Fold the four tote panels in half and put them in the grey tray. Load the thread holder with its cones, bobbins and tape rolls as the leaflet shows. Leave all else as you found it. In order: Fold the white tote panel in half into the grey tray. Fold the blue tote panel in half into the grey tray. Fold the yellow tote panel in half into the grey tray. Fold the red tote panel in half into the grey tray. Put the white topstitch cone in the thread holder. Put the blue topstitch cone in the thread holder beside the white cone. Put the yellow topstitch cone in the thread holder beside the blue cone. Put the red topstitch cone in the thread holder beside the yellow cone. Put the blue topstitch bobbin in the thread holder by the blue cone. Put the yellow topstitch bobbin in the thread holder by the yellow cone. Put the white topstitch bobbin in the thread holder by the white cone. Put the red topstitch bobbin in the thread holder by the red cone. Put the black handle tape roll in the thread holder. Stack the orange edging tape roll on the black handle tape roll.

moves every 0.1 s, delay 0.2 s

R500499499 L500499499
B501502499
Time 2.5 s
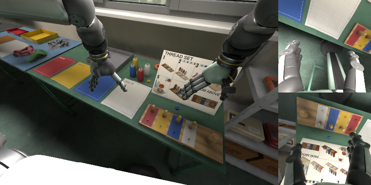C548 R564579318500600500401500517126t500425645i523574647m500574647r477574647e611494260 L463583334500600500598500482126t500576645i523426647m500426647r477426647e400495297

B503507498
B506513496
B509520493
B511526491
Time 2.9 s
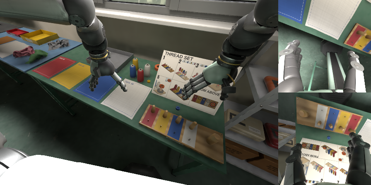C548 R564579318500600500401500517126t500425645i523574647m500574647r477574647e610494260 L463583335500600500598500482126t500576645i523426647m500426647r477426647e399495298

B514533489
B517538488
B519543486
B521548484
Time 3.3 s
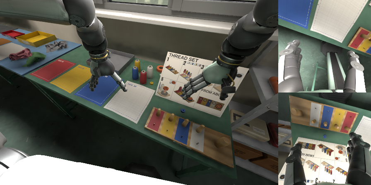C548 R564579318500600500401500517126t500425645i523574647m500574647r477574647e611494260 L463583335500600500598500482126t500576645i523426647m500426647r477426647e400495297

B523552483
B525556482
B527559480
B528562479
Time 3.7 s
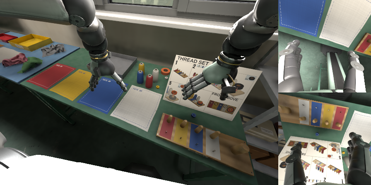C548 R564579318500600500401500517126t500425645i523574647m500574647r477574647e611494260 L463583335500600500598500482126t500576645i523426647m500426647r477426647e400495297

B528563479
B529564479
B529564479
B529564479
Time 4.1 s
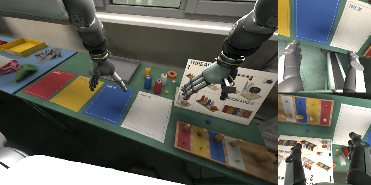C548 R564579318500600500401500517126t500425645i523574647m500574647r477574647e611494260 L463583335500600500598500482126t500576645i523426647m500426647r477426647e400495297

B529564478
B529563479
B527560480
B526558481
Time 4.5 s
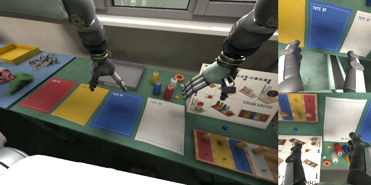C548 R564579318500600500401500517126t500425645i523574647m500574647r477574647e612494260 L463583335500600500598500482126t500576645i523426647m500426647r477426647e400495297

B524554482
B522549484
B520545485
B517539487
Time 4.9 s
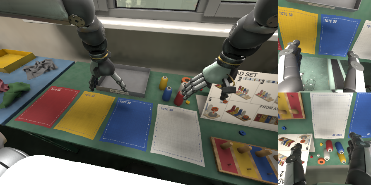C548 R564579317500600500401500517126t500425645i523574647m500574647r477574647e612494259 L464583334500600500598500482126t500576645i523426647m500426647r477426647e400495297

B515534489
B513529490
B510522492
B507516495
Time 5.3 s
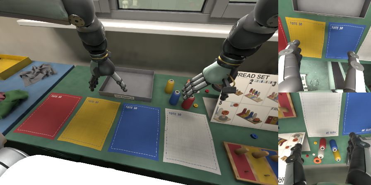C548 R564579317500600500401500517126t500425645i523574647m500574647r477574647e612494259 L464583334501600500598499482126t500576645i523426647m500426647r477426647e400495296

B504509497
hold
hold
hold
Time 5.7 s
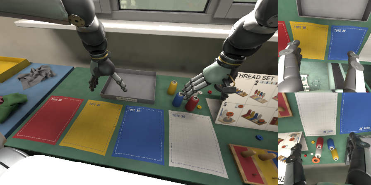C548 R564579317500600500401500517126t500425645i523574647m500574647r477574647e612494259 L464583334501600500598500482126t500576645i523426647m500426647r477426647e400495296

hold
hold
hold
hold
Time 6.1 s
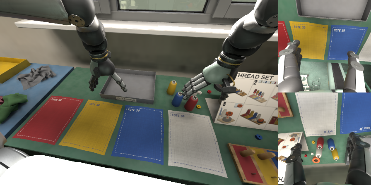C548 R564579318500600500401500517126t500425645i523574647m500574647r477574647e611494260 L463583335500600500598500482126t500576645i523426647m500426647r477426647e400495297

hold
R502502497500497500500t500502500i500498500m500498500r500498500 L505501497500497500500t500497500i500503500m500503500r500503500
R503505496500494500500t500506500i500494500m500494500r500494500 L510504495500494500500t500494500i500506500m500506500r500506500
R505508494500492500500t500509500i500491500m500491500r500491500 L516508492500492500500t500491500i500509500m500509500r500509500
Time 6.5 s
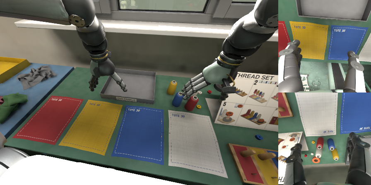C548 R564579317500600500401500515126t500425645i523573647m500573647r477573647e612494260 L464584334500600500599500484126t500575645i523427647m500427647r477427647e400495297

R507511492500489500500t500510500i500490500m500490500r500490500 L522510490500489500500t500490500i500510500m500510500r500510500
R508513491500486500500t500510500i500490500m500490500r500490500 L526512489500486500500t500490500i500510500m500510500r500510500
R509514491500485500500t500508500i500489500m500489500r500489500 L527513488500485500500t500492500i500511500m500511500r500511500
R509515490500485500500t500507499i500489499m500489499r500489499 L527513487500485500500t500493500i500511500m500511500r500511500
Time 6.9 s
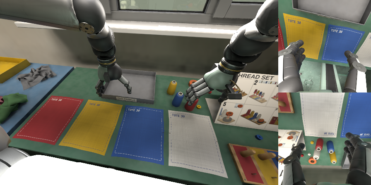C548 R567584315500600500400500499108t500436646i523562647m500562647r477562647e615496258 L473588331500600500600500501108t500564645i523439647m500439647r477438647e406496302

R509515490500485500500t500506499i500489499m500489499r500489499 L528513487500485500500t500494500i500511500m500511500r500511500e524502513
R509514491500485500500t500506500i500490500m500490500r500490500e508506495 L528513488500485499500t500494500i500511500m500511500r500511500e525502513
R509514490500485500500t500507499i500495500m500495500r500495500e508506495 L528513488501485499500t500493500i500504500m500504500r500504500
R508514491500485500500t500508499i500494500m500494500r500494500e510507495 L527512488501485500500t500492499i500504500m500504500r500504500
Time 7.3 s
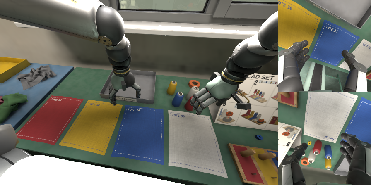C548 R571591311500600500403500475088t500443645i523549646m500549646r477549646e619500256 L486594326500600500597500524088t500557646i523451647m500451647r477451647e417497308

R508515490500485500500t500510500i500496500m500496500r500496500e509509496 L528513487500485500500t500491499i500504500m500504500r500504500
R509515491500485500500t500500501i500498500m500498500r500498500 L529513488500484499500t500499500i500501500m500501500r500501500
R509515491500485500500t500508500i500494500m500494500r500494500e511514498 L528513488500484499500t500496500i500505500m500505500r500505500
R508514491500485500500t500501500i500499500m500499500r500499500e513518499 L526513488500485500500t500501500i500501500m500501500r500501500
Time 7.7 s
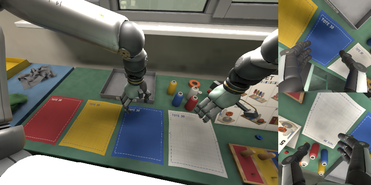C548 R575598307500600500411500454075t500451645i523544646m500544646r477544646e623503254 L498600321500600500589500546076t500550645i523456647m500456647r477456647e429499314

R508514490500485500500t500505499 L527514487500485500500t500496500
R508514490500485500500t500505500i500499500m500499500r500499500 L527513488500485500500t500496500i500502500m500502500r500502500
R508514490500485500500t500502500i500501500m500501500r500501500 L526513488500485500500t500488499i500506499m500506499r500506499
R508514490500485500500 L527513488500485499500t500498500i500500499m500500499r500500499
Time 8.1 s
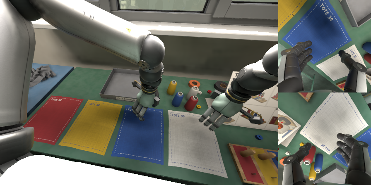C548 R579604303500600500424500435070t500454645i523542646m500542646r477542646e628510252 L510606315499600500576501565073t500548645i523457647m500457647r477457647e442504317

R508514491500485500500 L527513488500485499500t500499500i500498500m500498500r500498500
R508514491501485500500 L527513488500485500500
R508515491501485500500 L528513488501485500500
R508514491500485500500e510518496 L527513488501485499500e530512499
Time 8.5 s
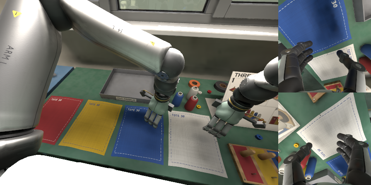C548 R583611300499600500442500419069t500455645i523542646m500542646r477542646e632516249 L523613310499600500558501581069t500544645i523458647m500458647r477458647e456510319

R508514490500485499500e509519496 L527513487500485499500e529512498
R508515491500485499500e508514494 L527513488500485499500
R508514491500485500500 L527513488500485500500
R507513491500486500500 L525512489500486500500
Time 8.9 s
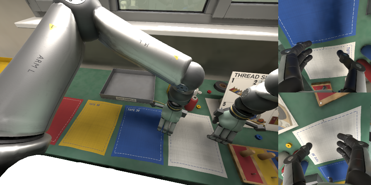C548 R587618296500600500462500408069t500455645i523542646m500542646r477542646e635523246 L535619305500600500538500592069t500544645i523457647m500457647r477457647e469515318

R506511492500488500500 L522510490500488499500
R504508494500490500500e506514495 L516507492500490499500
R502506496500493500500e505515497 L510505494500493500500
R501503498e503508498 L505503497
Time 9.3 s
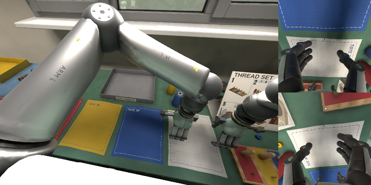C548 R590624293499600500480499402069t500455645i523542646m500542646r477542646e638529243 L545624301500600499520501598069t500544645i523457647m500457647r477457647e479521316

hold
R499498499 L499499499501500499500
hold
L499499499500500500500
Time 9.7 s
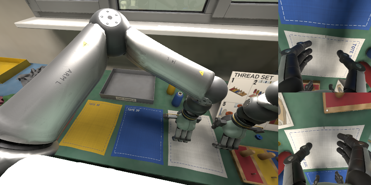C548 R591625293500600500483499402069t500455645i523542646m500542646r477542646e638531242 L547625301500600500517500599069t500544645i523457647m500457647r477457647e481522316

hold
hold
hold
hold
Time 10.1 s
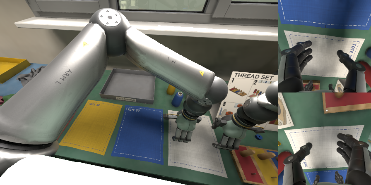C548 R591625293500600500483499402069t500455645i523542646m500542646r477542646e638531242 L547625301500600500517500599069t500544645i523457647m500457647r477457647e481522316

R498498499 L498499499
L498498499
L498498499
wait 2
R498503499 L499503499
R498507499 L499507500
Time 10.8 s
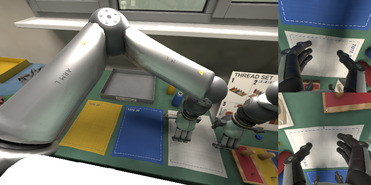C548 R591624293500600500483499402069t500455645i523542646m500542646r477542646e638530242 L546624301500600500517500599069t500544645i523457647m500457647r477457647e480522316

R499511499 L499512500
R499513499501499499500 L499514499
R499515499e502512504 L499516499
R499515499 L498515500
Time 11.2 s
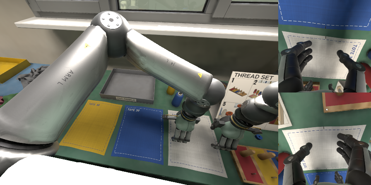C548 R591628292500600499483499402069t500455645i523542646m500542646r477542646e638532244 L547628301500600500517500599069t500544645i523457647m500457647r477457647e482525316

R499512499 L499512500500500499500
R499507500e501507502 L499508500
R499504499 L498504499
hold
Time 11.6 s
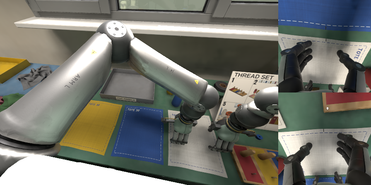C548 R590634292500600500484500401069t500455645i523542646m500542646r477542646e639536245 L546634301500600500517500599069t500544645i523457647m500457647r477457647e482529317

hold
hold
hold
R499500499 L499501500
R499501499 L499502500
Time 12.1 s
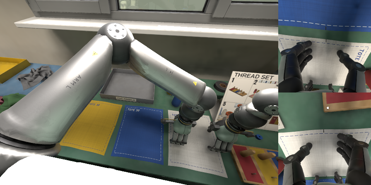C548 R591635292500600500484500401069t500455645i523542646m500542646r477542646e639537245 L546635301500600500517500599069t500544645i523457647m500457647r477457647e482529317

R499502499 L499502499
R499502500 L499501499
R499501499 L499502499
R499501499 L499502499
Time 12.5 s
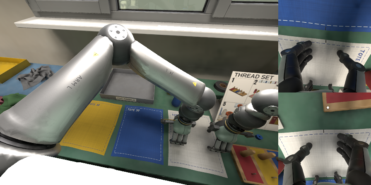C548 R591636292500600500483500401069t500455645i523542646m500542646r477542646e639537246 L546636301500600500517500599069t500544645i523457647m500457647r477457647e483529317

R498502499 L499502499
R498502499 L499502499
R499501499 L499502499
R499501499
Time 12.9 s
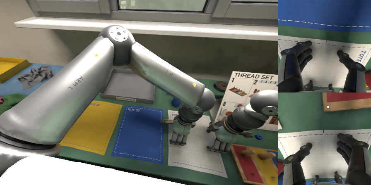C548 R590637292500600500483500401069t500455645i523542646m500542646r477542646e639537246 L546637301500600500517500599069t500544645i523457647m500457647r477457647e483530317

R499502499
R500502500
R500502500
L499502500
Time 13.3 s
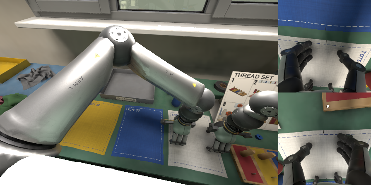C548 R591638292500600500483500401069t500455645i523543646m500543646r477543646e639538247 L547637301500600500517500599069t500544645i523457647m500457647r477457647e483530318

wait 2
Ri500501501m500501501r500501501
hold
R499501499
hold
L499502499
hold
R500502499500500500500 Lt500501499
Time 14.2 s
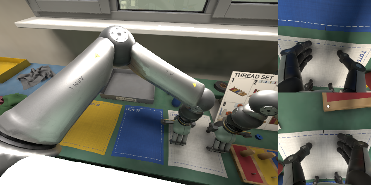C548 R591638293500600499484499401070t500455645i523543647m500543647r477543647e639537247 L547637301500600500517500599069t500544645i523457647m500457647r477457647e483530318

R500501499
hold
Lt500501500
Rr500501500
Rm500500499 Lt500500501
hold
R499501499i500500499
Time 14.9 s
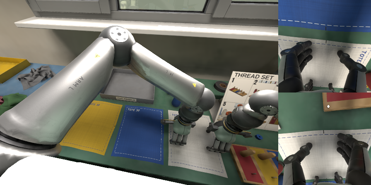C548 R591638293500600499483499401070t500456645i523543647m500543646r477543647e639537247 L547637301500600499517501598070t500545645i523457647m500457647r477457647e483530318

Rt500503500i500497500m500497500r500497500 Lt500496500i500504500m500504500r500503500
Rt500505500i500495500m500495501r500495500 Lt500495500i500505500m500505500r500505500
R499502499
Rt500505500i500495500m500495500r500495500 L499501500t500495500i500505500m500505500r500505500
R500501500t500505500i500495500m500495500r500495500 Lt500495500i500505500m500505500r500505500
Rt500505500i500495500m500495500 L499502501t500495500i500505500m500505500r500505500
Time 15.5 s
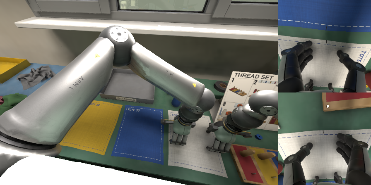C548 R591638292500600499484499401065t500457645i523541647m500540647r477541647e639537247 L547637301500600499517500598066t500543645i523459647m500459647r477459647e483530318

Rt500505500i500495500m500495500r500495500 Lt500495500i500505500m500505500r500505500
Rt500505500i500495500m500495500r500495500 Li500505500m500505500r500505500
R499502500t500505500i500495500m500495500r500495500 Lt500495500i500505500m500505500r500505500
Rt500505500i500495500m500495500r500495500 Lt500495500i500505500m500505500r500505500
Lt500495500i500505500m500505500r500505500
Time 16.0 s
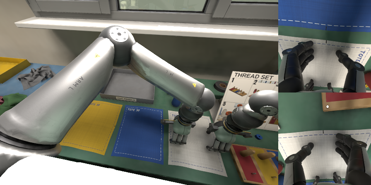C548 R591638292500600499484499401058t500461645i523538647m500537647r477538647e639538247 L547637301500600500517500598059t500540645i523462647m500463647r477463647e483530318

R500501501t500505500i500495500m500495500r500495500 Lt500495500i500505500m500505500r500505500
Rt500505500i500495500m500495500r500495500 Lt500495500i500505500m500505500r500505500
Rt500506500i500495500m500495500r500494500 Lt500495500i500505500m500505500r500505500
Ri500494500m500495500 Lt500495500i500505500m500505500r500505500
Rt500506500m500494500r500494500 L498502500t500495500i500505500m500505500r500506500
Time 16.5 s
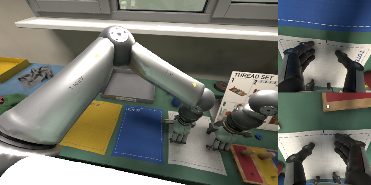C548 R591638293500600499484499401052t500464645i523535647m500534647r477534647e639537247 L547637301500600500517500599054t500538645i523465647m500466647r477466647e483530318

R499502500t500506499i500494499r500494499 Lt500495500i500505500m500506500
Rt500506499i500494499m500494499r500494499 L499502500t500494500i500506500m500506500r500506500
R499501500t500506499r500494499 Lm500506500r500506500
Rt500505500i500495500m500499500r500495500 Li500506500m500506500r500506500
Rt500505500i500496500r500495500 Lt500494499i500506499m500506499r500506499
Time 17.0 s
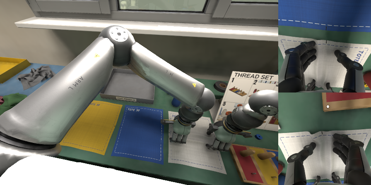C548 R591638293500600499484499401046t500468645i523530646m500532647r477529646e639537247 L547637301500600500517500599048t500536646i523468647m500470647r477470647e483530318

R499501499t500505500i500496500 Li500506499m500507499r500507499
R499502499t500505500i500495500r500495500 L498501500t500494499i500506499r500507499
Rt500506500r500495500 Li500505500m500505500
Ri500496500r500499500 L499502500t500495500i500504500m500505500r500505500
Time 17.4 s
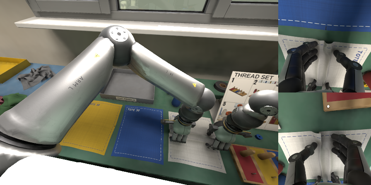C548 R591638293500600499484499401042t500471645i523525646m500531647r477527647e639538247 L547637301501600500517500599041t500533645i523474646m500475647r477474647e483530318

R499501499t500506500i500496500 L499502500t500495500i500504500m500505500r500505500
Rt500506500i500496501 Li500505500r500505500
Rt500506500i500496501 Lt500495500m500506500r500506500
R500502499t500507499i500495500 Lt500495500i500504501m500506500r500502500
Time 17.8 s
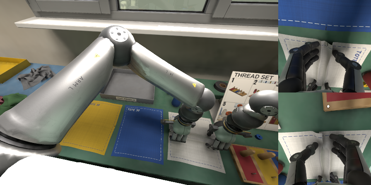C548 R591638293500600500484500401039t500474646i523521646m500531647r477527647e639538247 L547637301500600500517500598034t500530645i523479646m500478647r477477647e483530318

Rt500507499i500494499 L499502500t500495500i500505500m500506500
Rt500507499i500493499 Lt500494500i500505500m500506499r500501499
Rt500506500i500498500 L499502501i500506499m500502499
R499501500t500506500 Lt500494500i500506500
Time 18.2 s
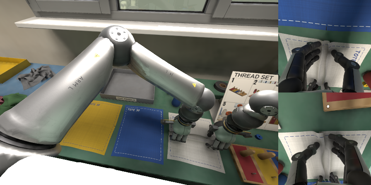C548 R591638293500600500483500401034t500479645i523518647m500531647r477526647e639538247 L547637301501600499517500598027t500526645i523483647m500481647r477478647e483530318

Rt500506500 Lt500494500i500505500
Rt500506500 Lt500494500i500505500
Rt500507499i500498499 Lt500499500i500505500
Rt500507499 Li500505500
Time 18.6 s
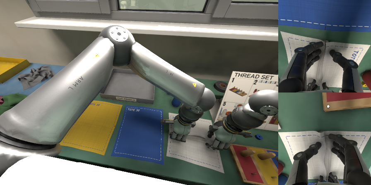C548 R591638293500600499483499401030t500483646i523519648m500531647r477526647e639537247 L547637301501600500517500599021t500522645i523488647m500483646r477479646e483530317

Rt500507499 Li500505500
Rt500507499 Li500506499
Rt500506500 Li500506499
R500502498t500506500 L498501499i500506499
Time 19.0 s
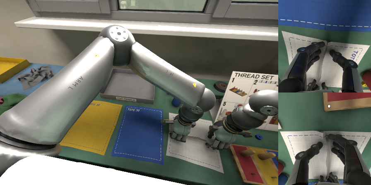C548 R591638293500600500484500401025t500487645i523518647m500531647r477526647e639537247 L547637301501600500517499599022t500523646i523492647m500483646r477479646e483530317

Rt500507499 Lt500497499i500501500
R499502497t500507499 L498502498t500489496i500503498m500504499r500505499
R499502497t500508499 Lt500480492i500507496m500509497r500509497
Rt500506497i500498499m500497499r500497499 Lt500475489i500510494m500512496r500512496
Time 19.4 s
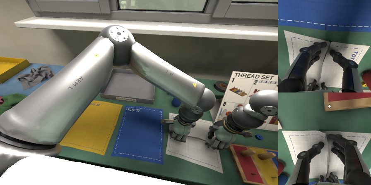C548 R591638293500600500484500401022t500491646i523517647m500531647r477526647e639538246 L547637301501600500517500599022t500523645i523497647m500483646r477479646e483530317

Rt500515492i500493498m500492498r500492498 L499501499t500481492i500509496r500510497
Rt500522487i500488496m500487497r500487497 Li500508497m500508497r500507498
Rt500521487i500488496m500487497r500487497 L499502499m500510497
Rt500516490 Lt500492497i500504499r500505499
